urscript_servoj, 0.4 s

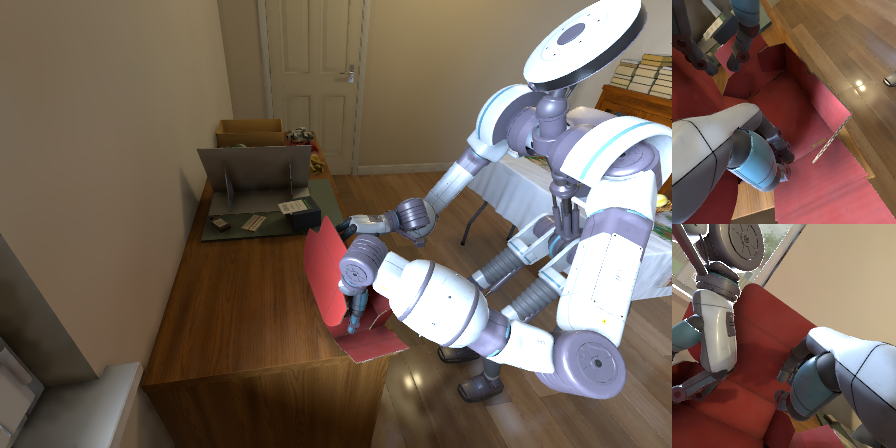R joints 53 12 -43 120 -29 -68 45, 739 54 143, 68 4 -73, 73 4 68, 15, tips 22 42 151, 30 76 153, 6 80 153. L joints 78 39 -44 95 68 -92 -45, 739 222 42, 4 35 -94, -12 93 34, 0, tips 19 -48 152, 33 -66 155, 6 -70 153. Torso joints 400. Base. Camera 926 737 726, -21 -80 -56, -97 23 4
servoj([0.9185, 0.2099, -0.7511, 2.0953, -0.5068, -1.1942, 0.7852]) # right
rq_move(222) # right
set_thumb([0.022, 0.042, 0.151]) # right
set_index([0.030, 0.076, 0.153]) # right
set_middle([0.006, 0.080, 0.153]) # right
servoj([1.3547, 0.6864, -0.7616, 1.6651, 1.1863, -1.5971, -0.7936]) # left
rq_move(255) # left
set_thumb([0.019, -0.048, 0.152]) # left
set_index([0.033, -0.066, 0.155]) # left
set_middle([0.006, -0.070, 0.153]) # left
set_torso([0.400])
set_base([0.000, 0.000, 0.0000])

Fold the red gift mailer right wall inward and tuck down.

servoj([1.0870, 0.2061, -0.7530, 2.0038, -0.3089, -1.3109, 0.7631]) # right
rq_move(194) # right
set_thumb([0.021, 0.033, 0.153]) # right
set_index([0.030, 0.082, 0.155]) # right
set_middle([0.005, 0.083, 0.155]) # right
servoj([1.3773, 0.6616, -0.8089, 1.6253, 1.1536, -1.6427, -0.7976]) # left
set_thumb([0.025, -0.075, 0.141]) # left
set_index([0.028, -0.047, 0.146]) # left
set_middle([0.006, -0.063, 0.150]) # left
set_base([0.000, 0.000, 0.0001])
